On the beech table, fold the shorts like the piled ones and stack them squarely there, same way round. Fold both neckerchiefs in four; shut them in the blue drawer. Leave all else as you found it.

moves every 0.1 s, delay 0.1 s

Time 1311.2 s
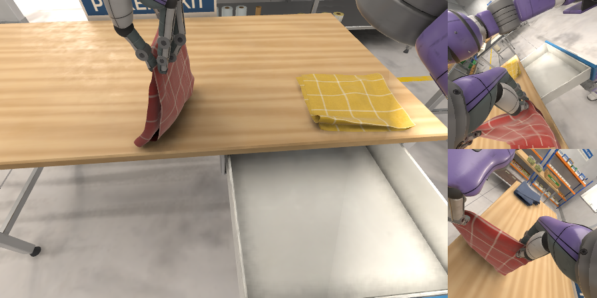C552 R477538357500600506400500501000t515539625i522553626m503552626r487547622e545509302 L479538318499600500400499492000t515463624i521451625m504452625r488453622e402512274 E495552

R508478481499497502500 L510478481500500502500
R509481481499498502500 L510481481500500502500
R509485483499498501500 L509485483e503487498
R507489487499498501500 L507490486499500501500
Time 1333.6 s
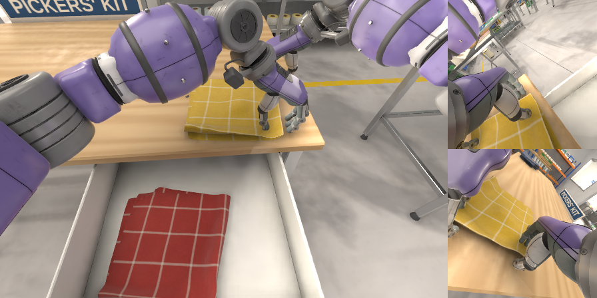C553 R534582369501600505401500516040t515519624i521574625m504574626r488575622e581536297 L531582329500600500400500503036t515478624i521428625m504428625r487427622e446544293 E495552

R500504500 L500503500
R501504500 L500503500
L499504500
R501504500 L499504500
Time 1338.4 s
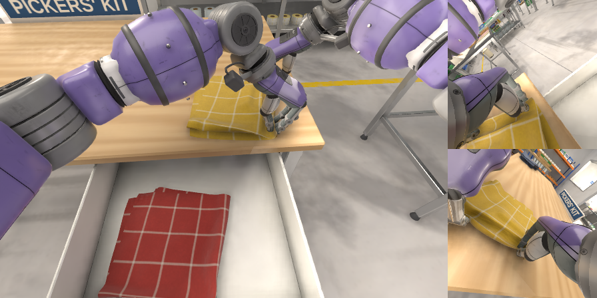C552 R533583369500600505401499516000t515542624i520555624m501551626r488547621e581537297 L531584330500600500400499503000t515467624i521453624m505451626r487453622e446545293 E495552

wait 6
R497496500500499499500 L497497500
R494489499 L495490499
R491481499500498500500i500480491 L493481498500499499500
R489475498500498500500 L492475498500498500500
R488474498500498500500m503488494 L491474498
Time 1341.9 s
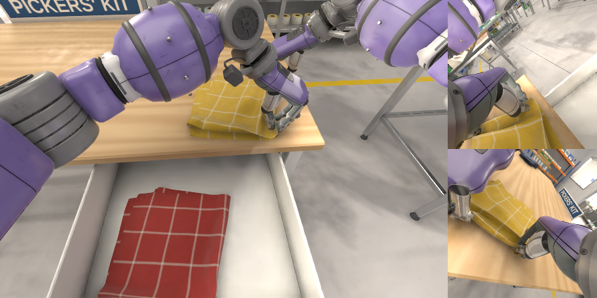C553 R537582369502600505401501517000t520547623i522560626m505540621r488547621e584536296 L531582329500600500400500507000t515467624i521454624m505451626r487453622e447544294 E495552

hold
R500501500
R500502500
R500503500
R500503500
R500503500
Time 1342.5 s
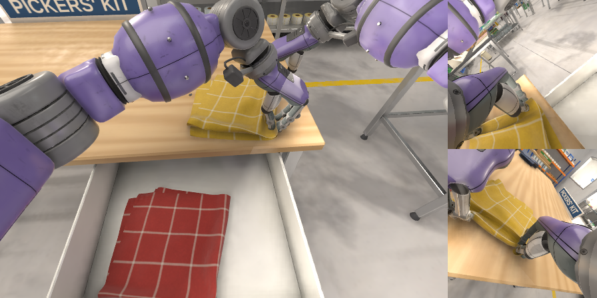C553 R537582369502600505401501517000t520547623i522560626m505540621r488547621e584536296 L531582329500600500400500507000t515467624i521454624m505451626r487453622e447544294 E495552

hold
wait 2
R500503501
hold
R500502500
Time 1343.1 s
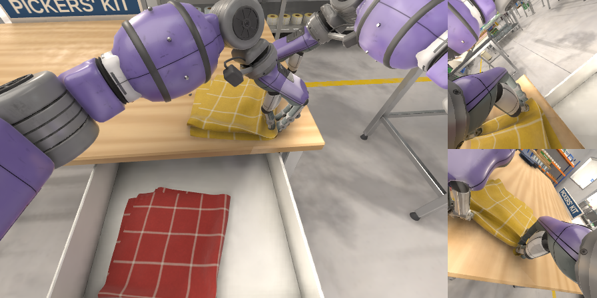C553 R537583369501600505401500517000t520547623i522560626m505539621r488547621e583537296 L531582329500600500400500507000t515467624i521454624m505451626r487453622e447544294 E495552

hold
hold
Rt500528483i498478490m500501499r499503501
R499502500t497506496i499494497m499516504r499509501
R498502501t496477501i501512499m500531506r499526502
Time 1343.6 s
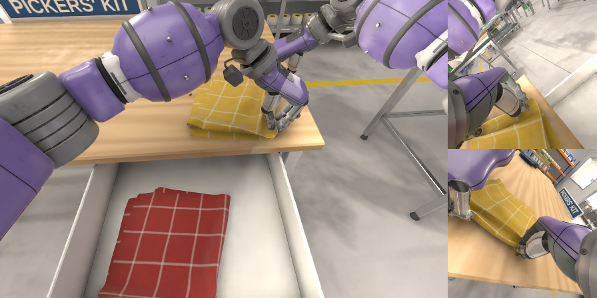C553 R537583369501600505401500517000t519548623i518561626m505539620r487549622e583537296 L531582329500600500400500507000t514467624i521454624m505451626r487453622e447544294 E495552

Rt496468502i502516499m499538506r500527501
R498501501t495463502i502521500m499531503r501518499
R498500500t498482501i501517500m499516500r501509498
R497500500t500494500i501511500m500506500r501505499
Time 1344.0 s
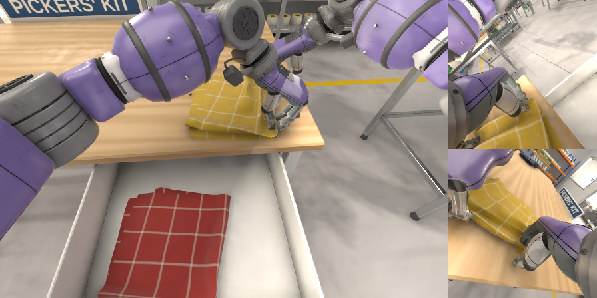C553 R537583369501600505401501517048t515515624i521578625m504578625r487575622e583537296 L531582329500600500400500507000t515467624i521454624m505451626r487453622e447544294 E495552

R497501501t500501500i500507500m500501500
R497501501i500503500m500498500r500502500
Ri500501500
R498501500i500499500m500499500
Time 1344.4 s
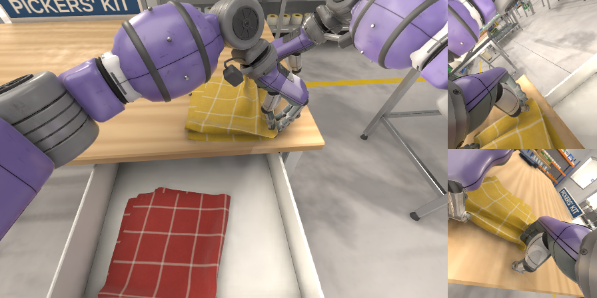C553 R536583369501600505401501517054t515514624i522585625m504580625r488580622e582537297 L531582329500600500400500507000t514467624i521454624m505451626r487453622e447544294 E495552

R497501500i500498500
R497502501i500498501
R498502501i500498501
R498502501i500498501
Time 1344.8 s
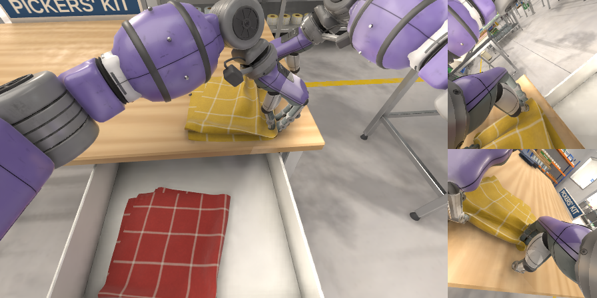C553 R534583369501600505401500517051t515514624i522581625m504579625r488580622e582537297 L531582329500600500400500507000t514467624i521454624m505451626r487453622e447544294 E495552

R498503501i499499500
hold
R500503500
hold
hold
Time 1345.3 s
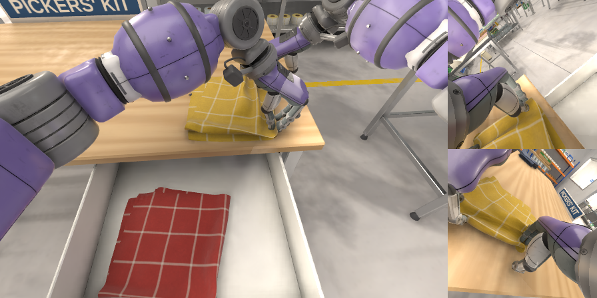C552 R534583370501600505401500517050t515514624i521578625m504579625r488580622e581537297 L531582329500600500400500507000t514467624i521454624m505451626r487453622e447544294 E495552

Ri500502500
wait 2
Ri500503501
R501503500500500500500
R501503500500500501500
R501503501500500502500
R501504501
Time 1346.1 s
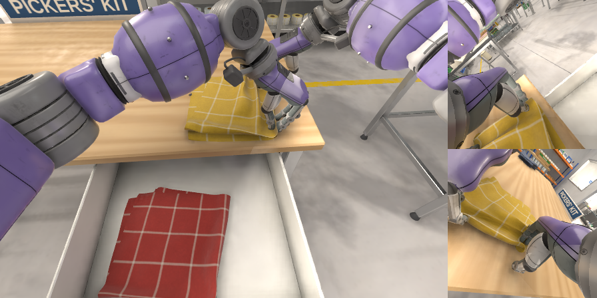C552 R534583370499600506401498517050t515514624i521579626m504579625r488580622e581537297 L531582329500600500400500507000t514467624i521454624m505451626r487453622e447544294 E495552

R500503500500500501500
R500503500
Ri500503500
R500504500
hold
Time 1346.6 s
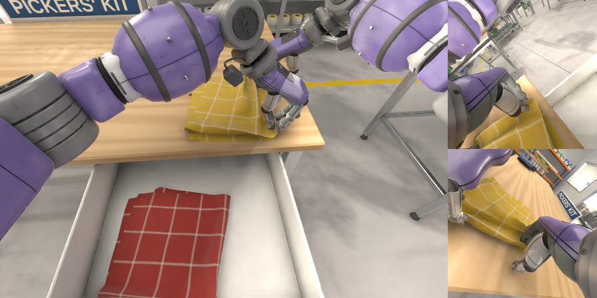C552 R534584370498600506401497517051t515514624i521580626m504579625r488580622e582538297 L531582329500600500400500507000t514467624i521454624m505451626r487453622e447544294 E495552

Rt501501500
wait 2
Rt500505500i500495500m500495500r500495500
R499504500
R498503501i500495500m500495500r500495500
Rt501505500i500494500m500495500r500495500
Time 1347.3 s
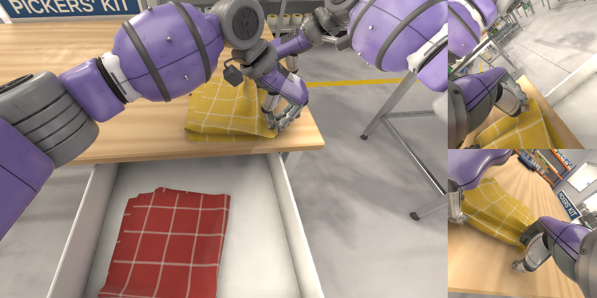C552 R533584370498600506401497517045t514516624i521577626m504575625r488576622e582538297 L531582329500600500400500507000t514467624i521454624m505451626r487453622e447544294 E495552

R499504500i500494500m500495500r500495500
R499503500t500504500i500494500m500495500r500495500
R499503500t500505500i500494500m500495500r500495500
R499504501i500494500m500495500r500495500
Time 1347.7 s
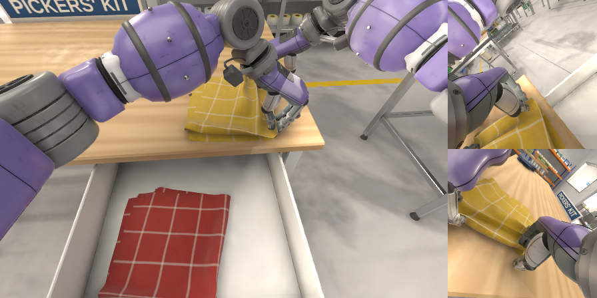C552 R532583370497600506401496517036t515520624i521572626m504569625r488570622e581538297 L531582329500600500400500507000t515467624i521454624m505451626r487453622e447544294 E495552

R499504500t500505500i500493500m500495500r500495500
R500504500t500505500i500493500m500495500r500495500
R500504500t500505500i500493499m500495500r500495500
R500504500t500505500i500492499m500495500r500495500
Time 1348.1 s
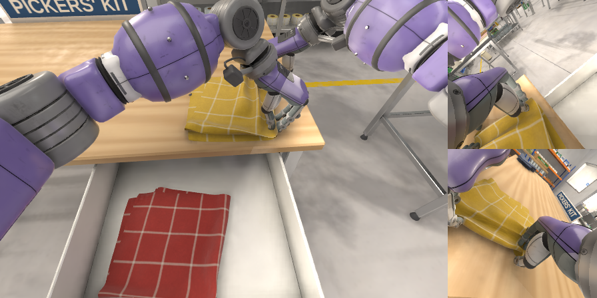C552 R532583370497600506401496517024t515526625i521566626m504563625r488563622e581538297 L531582329500600500400500507000t515467624i521454624m505451626r487453622e447544294 E495552

R499504501t500505500i500493500m500495500r500495500
Rt500505500m500495500r500495500
R499504500t500505500i500494500m500495500r500495500
R500504500t500505500i500493499m500495500r500495500
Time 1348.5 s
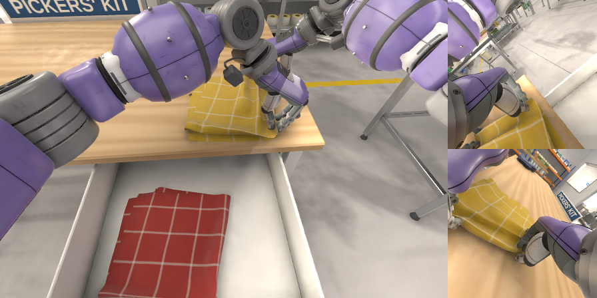C552 R531583370497600506401496517012t515531625i521560626m504556625r488557622e580538298 L531582329500600500400500507000t515467624i521454624m505451626r487453622e447544294 E495552

R499504500t500506500i500492499m500495500r500495500
Rt500506500i500493500m500495500r500494500
R500504500t500507500i499499500m500495500r500494500
Rt500508499m500495499
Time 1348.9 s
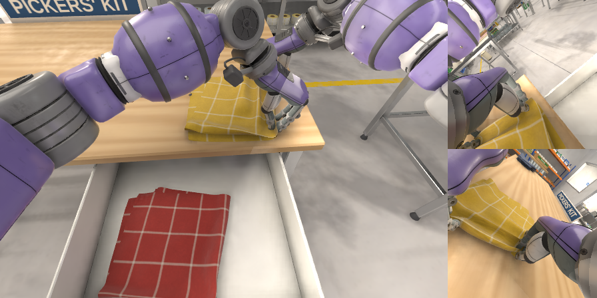C552 R530583370497600506401496517002t515535625i522553626m504552626r487550622e580538298 L531582329500600500400500507000t515467624i521454624m505451626r487453622e447544294 E495552

Rt501512497i499492498m500495498
Rt502527489i499483494m501491495
Rt505538479i498475488m501488493
Rt505542475i497474486m502486492
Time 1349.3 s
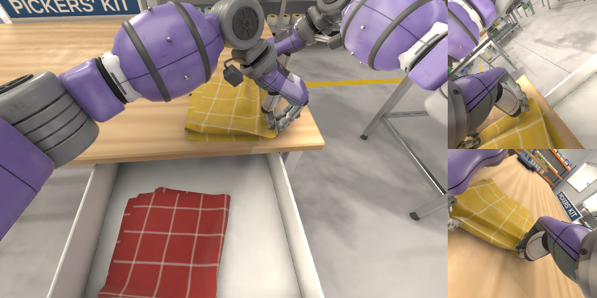C553 R530583370497600506401496517000t516538625i522551626m504549626r487547622e580538298 L531582329500600500400500507000t515467624i521454624m505451626r487453622e447544294 E495552

Rt505542476
hold
hold
Ri497473486
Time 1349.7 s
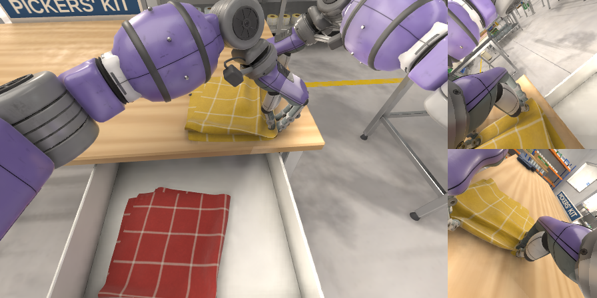C552 R530583370497600506401496517000t516540625i521552626m503547625r487547622e580538298 L531582329500600500400500507000t515467624i521454624m505451626r487453622e447544294 E495552

hold
R500501501 L499498501
R498496500500499499500 L498493501500499500500
R495489499500498499500 L496487500500498500500
R493480498500498499500 L493481499500497500500
R491477498500497499500 L491478499499497500500
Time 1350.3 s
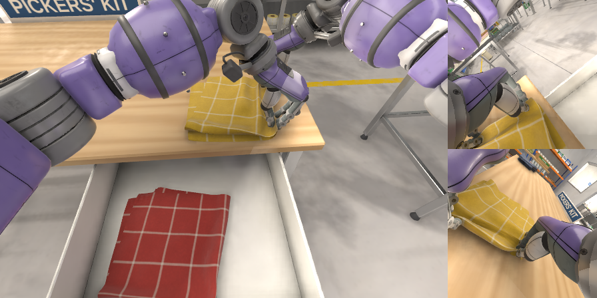C553 R529581370498600506401497515000t516540625i521552626m503546625r487547622e579537298 L530579329500600500400500506000t515467624i521454624m505451626r487453622e446543294 E495552

R489476498500497499500 L490478500499497500500
R488477498500497499500 L490479499500497500500
R488477498500497499500 L489479498
R488478497499497499500 L488479498500499500500
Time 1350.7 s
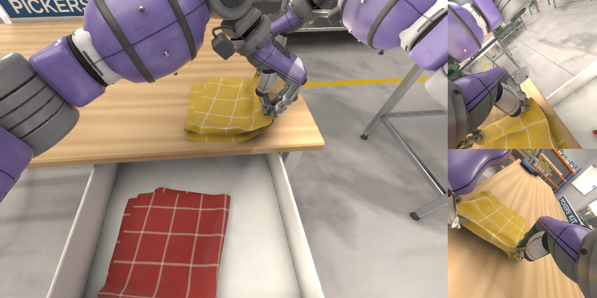C553 R525571369500600506401499511000t516540625i521552626m503546625r487547622e576532300 L526570329500600500400500501000t515467624i521454624m505451626r487453622e442539294 E495552

R487478497499497499500 L488479498500498500500
R487481497500497499500 L488482497e488488499
R489485498500497500500 L491486497
R494491498 L494491499499499500500
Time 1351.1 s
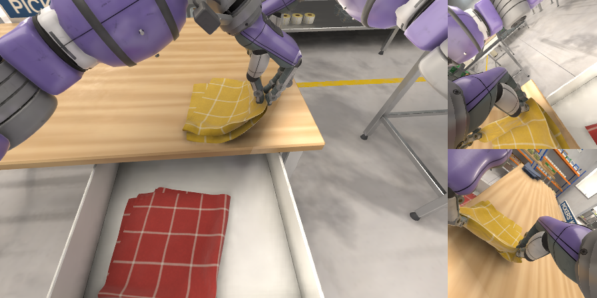C553 R520563368501600505400500507000t515540625i521552626m503546625r487547622e572527301 L522561328500600500400500499000t515467624i521454624m505451626r487453622e438535294 E495552

R497496500
hold
R500500500 L500500500
hold
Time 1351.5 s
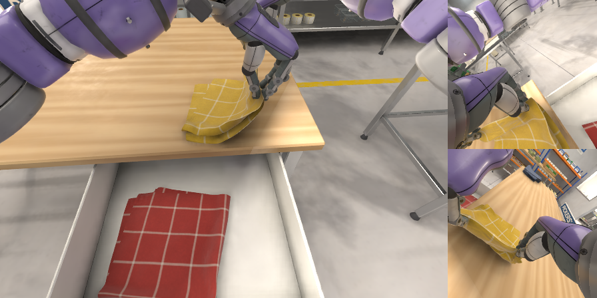C553 R518560367500600505400500505000t515540625i521552626m503546625r487547622e570526302 L520559328500600499400500498000t515467624i521454624m505451626r487453622e436533293 E495552

hold
R497496500500499500500 L497495499
R493490499 L493489499
R488482498500498500500 L489482498500499500500
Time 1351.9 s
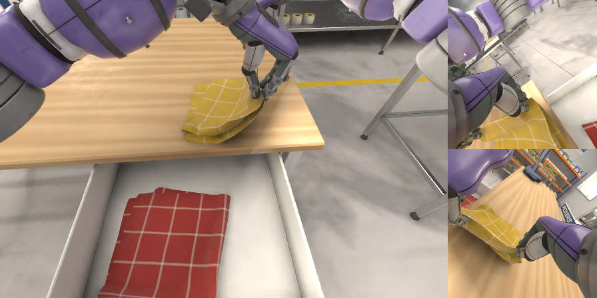C553 R518560367500600505400500505000t515540625i521552626m503546625r487547622e570526302 L520558328500600499400500498000t515467624i521454624m505451627r487453622e436533293 E495552

R486477497500498500500e489483502 L486478497
R483474496500498500500 L485475496500498500500
R482473494500498500500 L483472495
R482473493500497500500 L483472493500499501500
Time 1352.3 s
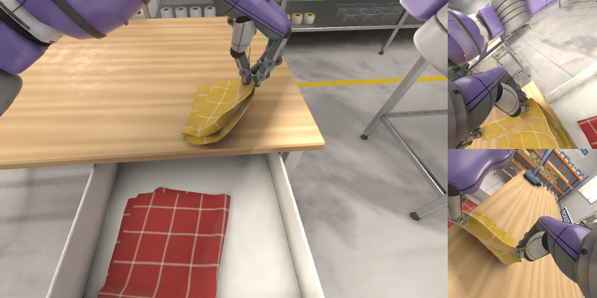C553 R512550366500600505400500502000t515540625i521552626m503546625r487547622e565520302 L514549326500600500400500496000t515467624i521454624m505451627r487453622e432529293 E495552

R483472493 L483472493500499501500
R483472492500498501500 L484473492500499501500
R482472491500498501500 L483472492500499501500e489482495
R483473490500498501500 L483472490500499501500
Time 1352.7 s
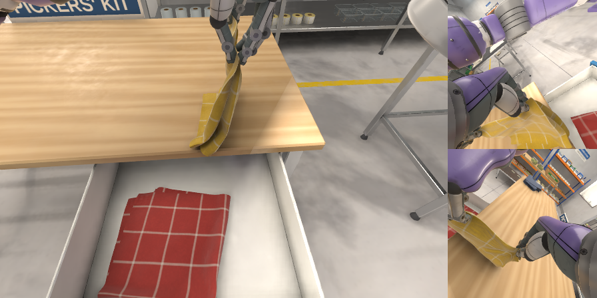C553 R504539363500600505400500499000t515540625i521552626m503546625r487547622e559514303 L507538324499600500400499494000t515467624i521454624m505451627r487453622e428523291 E495552

R484474490500498501500 L485474489500499501500
R487476487 L487477487
R489479484500500501500 L490479485499500502500
R493483485500500502500 L493483485
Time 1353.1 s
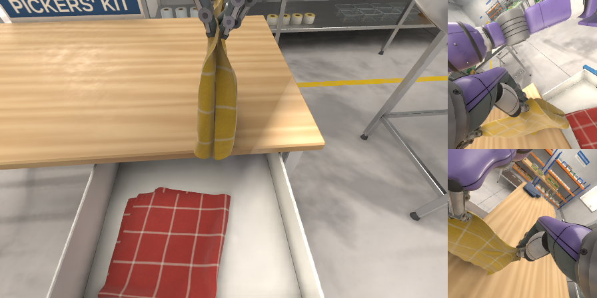C553 R498528359498600505400499496000t515540625i521552626m503546625r487547622e555508302 L501527319498600500400498493000t515467624i521454624m505451627r487453622e423517289 E495552

R496488489 L497488488
R498494494 L498495494
hold
L500500500
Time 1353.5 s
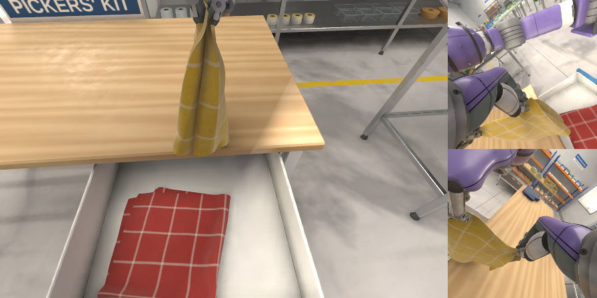C553 R495523354497600505400497496000t515540625i521552626m503546625r487547622e558507301 L498522314497600500400497493000t515467624i521454624m505451627r487453622e422514288 E495552

hold
hold
hold
hold
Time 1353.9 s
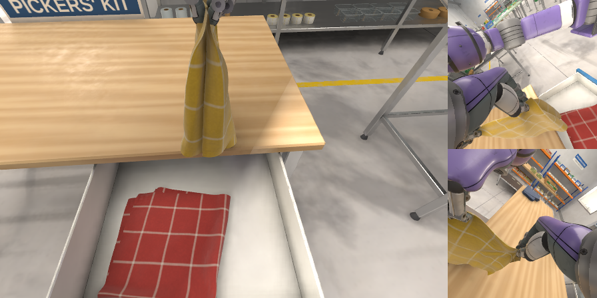C553 R495523354497600505400497496000t515540625i521552626m503546625r487547622e558507301 L498521314497600499400497493000t515467624i521454624m505451627r487453622e422514288 E495552

hold
hold
hold
hold
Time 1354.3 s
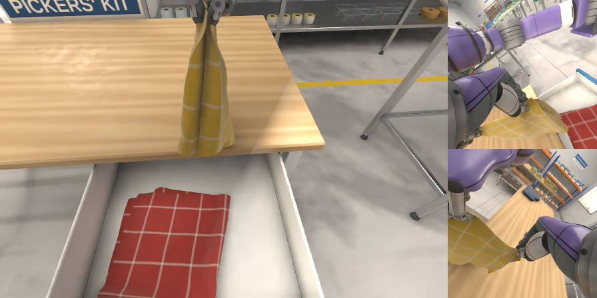C553 R495523354497600505400497496000t515540625i521552626m503546625r487547622e558507301 L498522314497600499400497493000t515467624i521454624m505451627r487453622e422514288 E495552

hold
hold
hold
hold
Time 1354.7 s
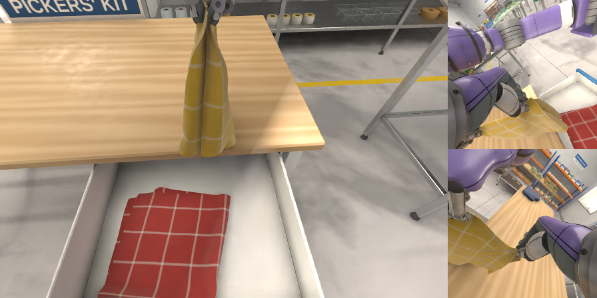C553 R495523354497600505400497496000t515540625i521552626m503546625r487547622e558507301 L498522314497600499400497493000t515467624i521454624m505451627r487453622e422514288 E495552

hold
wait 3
B496504500
B489510500
B481516500
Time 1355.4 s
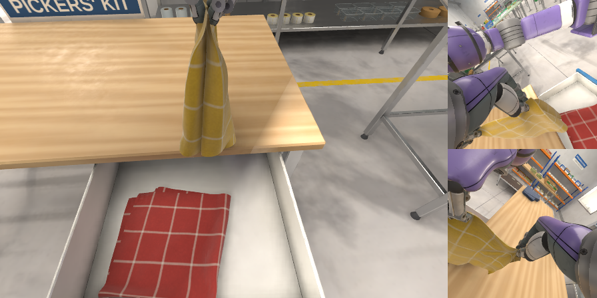C553 R495523354496600505400497496000t515540625i521552626m503546625r487547622e558507301 L498522314496600499400496493000t515467624i521454624m505451627r487453622e422514288 E495552

B475522500
B469528499
B465532499
B462534499
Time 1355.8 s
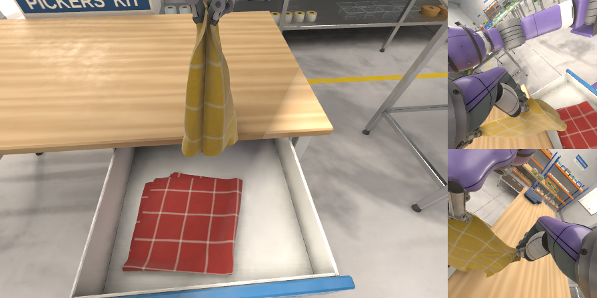C553 R495523354497600505400497496000t515540625i521552626m503546625r487547622e559507303 L498522314497600499400496493000t515467624i521454624m505451627r487453622e423514289 E495552

B460535500
B460536499
B462534499
B466531499
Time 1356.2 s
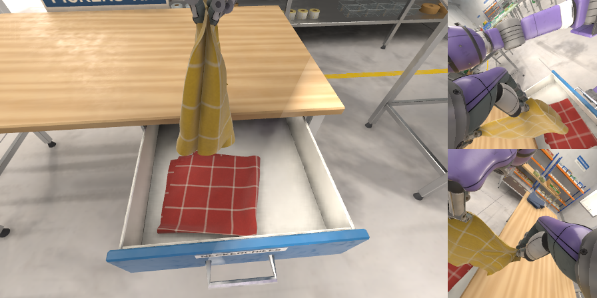C552 R495522354497600505400497496000t515540625i521552626m503546625r487547622e560507304 L498521314497600499400497493000t515467624i521454624m505451627r487453622e424514290 E495552

B470527500
B476521500
B483515500
B491508500
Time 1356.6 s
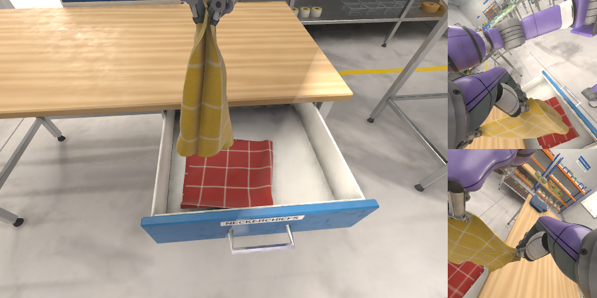C552 R495522354497600505400497496000t515540625i521552626m503546625r487547622e559507303 L499521314497600499400497493000t515467624i521454624m505451627r487453622e423514289 E495552

hold
hold
hold
hold
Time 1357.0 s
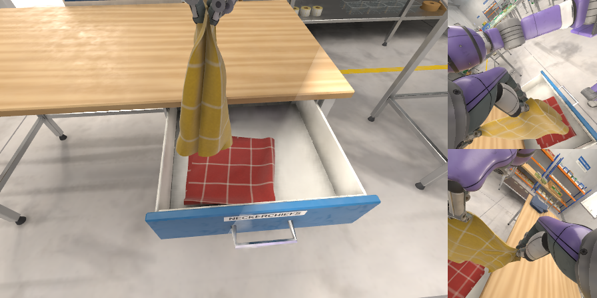C553 R495523354497600505400497496000t515540625i521552626m503546625r487547622e558507301 L498522314497600499400497493000t515467624i521454624m505451627r487453622e422514287 E495552

hold
hold
hold
hold
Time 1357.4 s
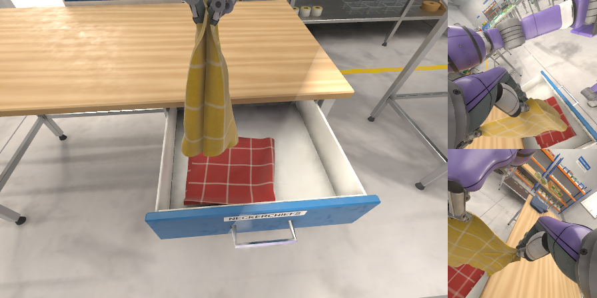C553 R495523354497600505400497496000t515540625i521552626m503546625r487547622e558507301 L498522314497600499400497493000t515467624i521454624m505451627r487453622e422514288 E495552

hold
hold
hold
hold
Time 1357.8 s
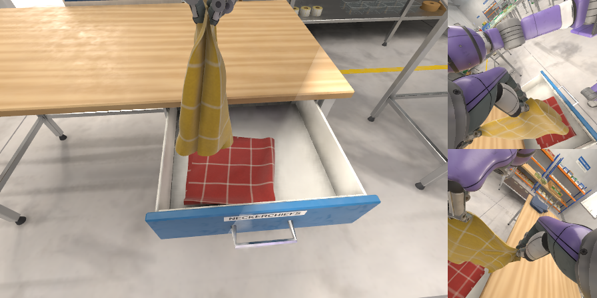C553 R495523354497600505400497496000t515540625i521552626m503546625r487547622e558507301 L498522314497600499400497493000t515467624i521454624m505451627r487453622e422514288 E495552

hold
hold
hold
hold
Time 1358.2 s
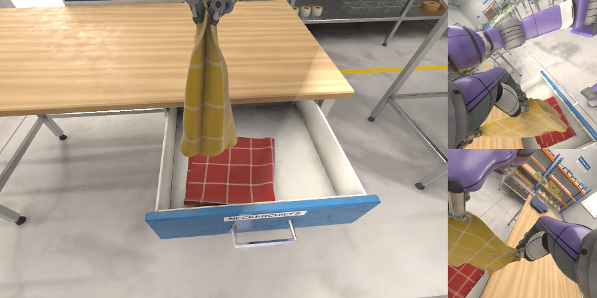C553 R495523354497600505400497496000t515540625i521552626m503546625r487547622e558507301 L498522314497600499400497493000t515467624i521454624m505451627r487453622e422514288 E495552

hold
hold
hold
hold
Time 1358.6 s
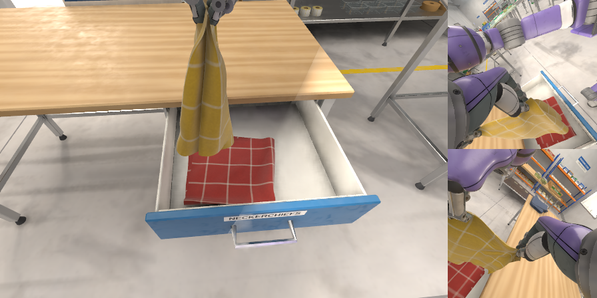C553 R495523354497600505400497496000t515540625i521552626m503546625r487547622e558507301 L498522314497600499400497493000t515467624i521454624m505451627r487453622e422514288 E495552

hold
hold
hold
R499501497 L499502497
R498503492 L498503493
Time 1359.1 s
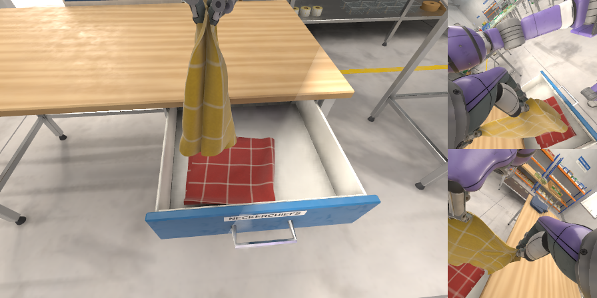C553 R495523354497600505400497496000t515540625i521552626m503546625r487547622e558507301 L498522314497600499400497493000t515467624i521454624m505451627r487453622e422514288 E495552

R497504489500499501500 L497505490
R496505487 L496507488500500501500
R495508487500499501500 L495509487
R495511487500499501500 L495511487500499501500
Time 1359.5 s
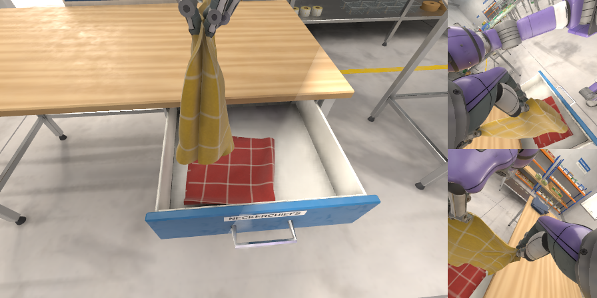C553 R494524349496600505400496496000t515540625i521552626m503546625r487547622e562509301 L497524310496600499400496493000t515467624i521454624m505451627r487453622e419516287 E495552

R495514488500499502500 L495515488500499502500
R495518490499499502500 L495519490
R495522493499499503500 L495522493500500502500
R495525495499500503500 L495525494499500503500
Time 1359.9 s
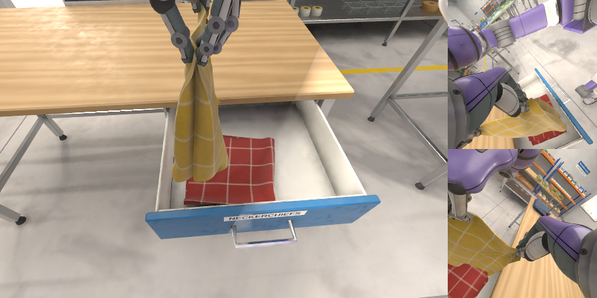C553 R492530345494600505400494494000t515540625i521552626m503546625r487547622e567515302 L495530305494600500400494492000t515467624i521454624m505451627r487453622e415519285 E495552

R496527496500500503500e511516499 L496526495499500503500
R497527497500500503500 L496527496500500503500
R497528497500500503500 L496528497500500503500
R497528498500500503500 L497528499500500503500
